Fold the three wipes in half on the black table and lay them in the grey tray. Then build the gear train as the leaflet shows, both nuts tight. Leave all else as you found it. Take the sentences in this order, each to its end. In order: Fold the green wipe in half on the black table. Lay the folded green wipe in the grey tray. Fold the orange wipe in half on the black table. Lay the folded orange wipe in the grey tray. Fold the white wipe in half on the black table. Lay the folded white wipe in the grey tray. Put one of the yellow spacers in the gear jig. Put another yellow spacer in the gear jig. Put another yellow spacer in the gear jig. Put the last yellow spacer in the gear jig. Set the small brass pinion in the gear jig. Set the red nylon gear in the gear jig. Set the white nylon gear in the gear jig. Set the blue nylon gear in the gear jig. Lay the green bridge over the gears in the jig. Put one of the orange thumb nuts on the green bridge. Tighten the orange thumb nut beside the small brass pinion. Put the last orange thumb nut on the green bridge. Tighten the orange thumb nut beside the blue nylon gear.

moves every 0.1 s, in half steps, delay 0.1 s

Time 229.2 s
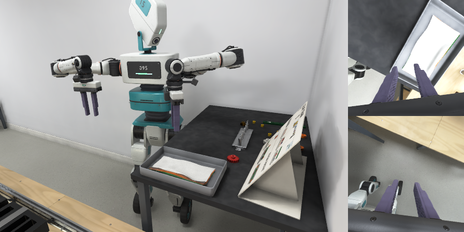C520 R395589507499600500403499523040e338536558 L504592465500600499520500402041e569522496

B500500546
B500500536
R498500501 B500500525
L497500500 B500500513
R498500501 L496500498
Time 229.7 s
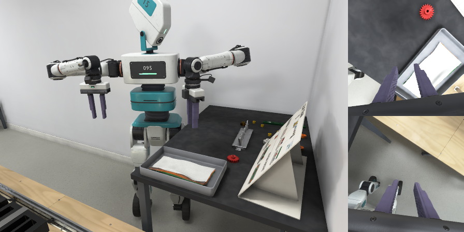C520 R407589498499600500400499509040e345536537 L521592471500600499534500406041e582522514

hold
hold
hold
L532504516500498500505
L561508532500494500511
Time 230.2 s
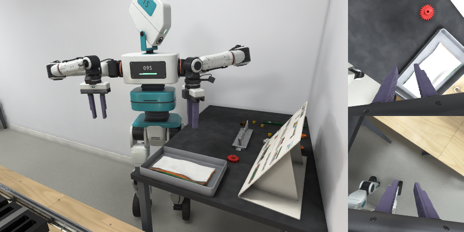C520 R407589498499600500400499509040e345536537 L521593471500600500534500406041e582522514

L573508538500492500500
L573508538500492500516
L572510536502494499500
L572510536502494499506
L575508537502492499500
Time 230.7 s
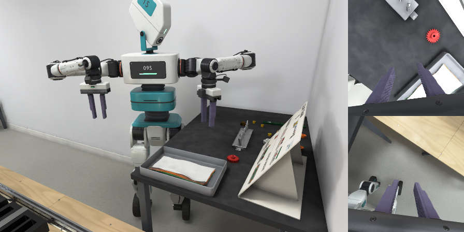C520 R407589498499600500400499509040e345536537 L541595481500600499540499408063e596529530

L575508537500492500505
L572508536500494500500
L573508538502494499506
L573508538502492499500
L572510536502492499506
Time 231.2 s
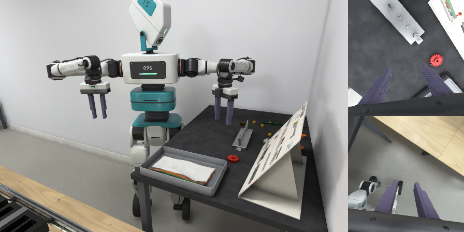C520 R407589498499600500400499509040e345536537 L561597491499600499546500411074e604539550

L572510536502492499500e503542565
L574508535502494499505
L572508536502494499500
L573510538500492497506
L572510536500492497500e494510559
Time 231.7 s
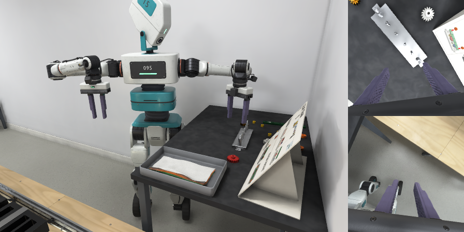C520 R407589498499600500400499509040e345536537 L581600501499600500552500414091e605550569

L568508534502494499500e495492554
L543504520502496499500
L515500506
hold
hold
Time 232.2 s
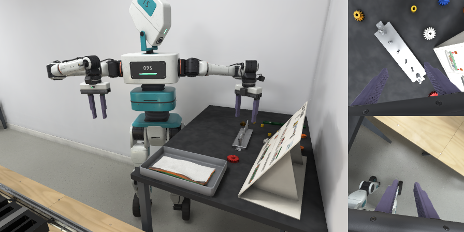C520 R407589498499600500400499509040e345536537 L593601507500600500555500417091e604551579

hold
hold
L529510508500486500494e498494517
L560520517500472500488e495490534
L575524524500468500500e494496535
L574522522500468500482e493506528
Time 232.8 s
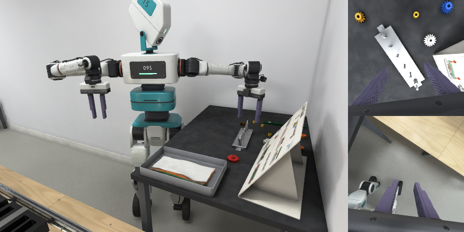C520 R407589497499600500400499509040e345536537 L597602508500600500561500421091e603550582

L571522522500468500500
L571524522499468498494
L572524523499468498500
L571522522499468498494e498504507
L571522522502468499500e498508501
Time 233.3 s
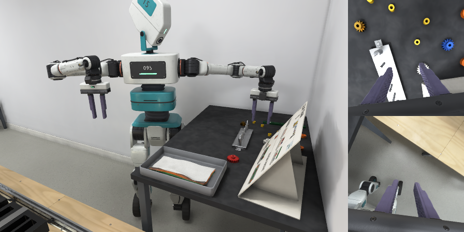C520 R407589498499600500400499509040e345536537 L617609514499600500582500443067e602550587

L567520520502470499500
L541512512499482498500
L514504505
hold
hold
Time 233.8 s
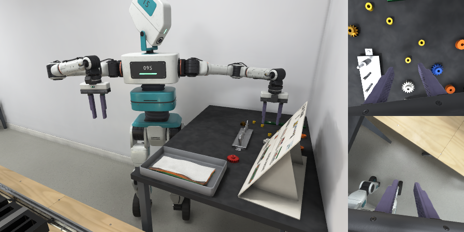C520 R407589498499600500400499509040e345536537 L632613519499600500593500464061e602551587

hold
hold
L506522501500510500481
L510544503500518500472
L508548501500516500500
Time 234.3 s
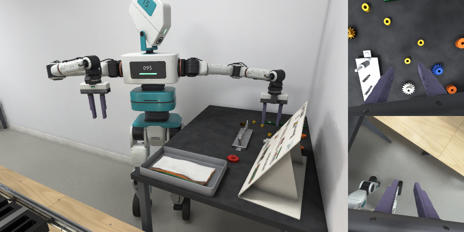C520 R407589498499600500400499509040e345536537 L632615519500600500592500461061e602551587

L507540500500512500500e501506494
L504534499e501508494
L502532499e500504497
L500528500e498506501
L500524500
